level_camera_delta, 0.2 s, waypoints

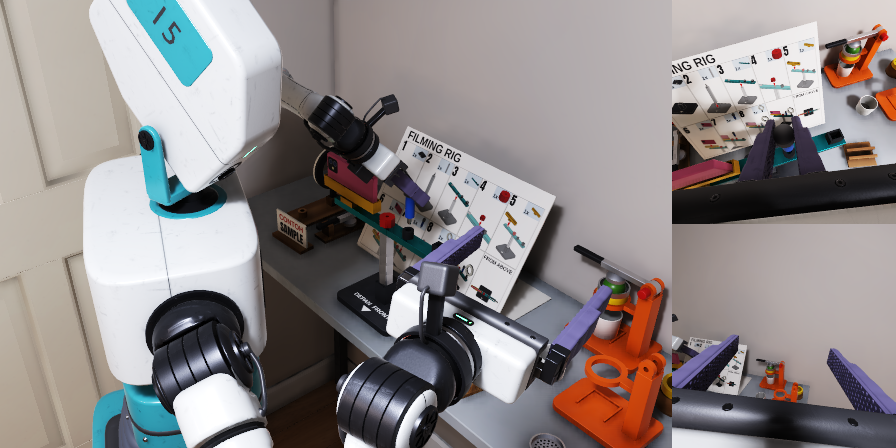R 190 434 611, 61 7 79, 78 11 -62, 128. L 139 685 1208, 60 74 31, 47 0 -88, 23. Base. Camera 976, -1 53 85, 100 2 0

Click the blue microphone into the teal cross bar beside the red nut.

R500500500 L498507500500500501478 B500500500
